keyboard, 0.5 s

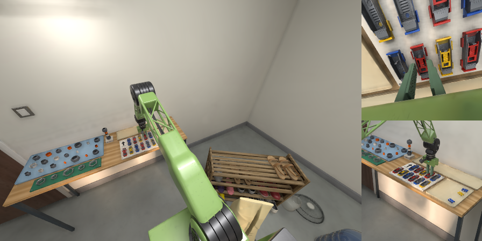R -375 903 907, 0 100 0, -89 0 -45, 25. Base. Camera 931, 0 61 79, 100 0 0

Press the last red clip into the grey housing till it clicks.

> d7 r3 w4 x2
